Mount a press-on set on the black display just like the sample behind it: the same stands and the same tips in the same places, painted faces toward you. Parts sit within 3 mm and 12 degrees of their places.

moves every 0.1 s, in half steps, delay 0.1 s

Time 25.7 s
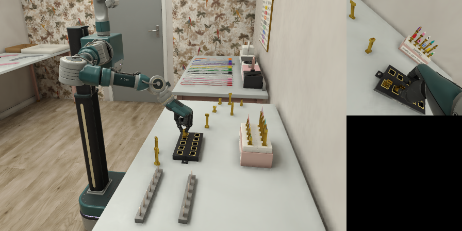C522 R508625518505600497597495475000t516535625i516556626m506544570r490541562l479539557e402560514

hold
R498500501500498503500
R501504502501496507500t499503499
R504508502501496507500
R501508502
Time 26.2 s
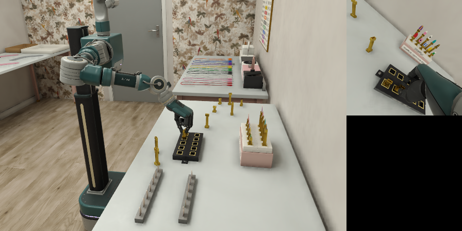C522 R508626518501600497597498477000t516535625i516556626m506544570r490541562l479539557e403560514

R498506501
R497504503
R498506504
R498506504
R500506503
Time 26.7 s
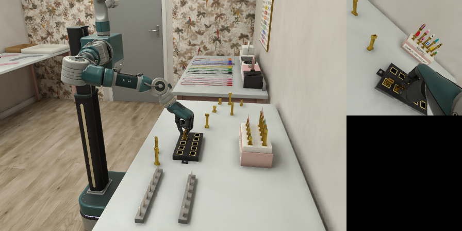C522 R508628518501600497597499477000t515535624i516556626m506544570r490541562l479539557e404560514

R498504501
R498504501
hold
hold
R498498501
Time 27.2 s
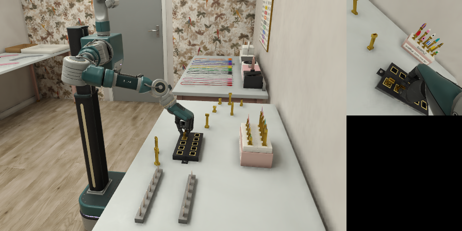C522 R508629518501600497597499477000t515535624i516556626m506544570r490541562l479539557e404561514

hold
hold
hold
hold
hold
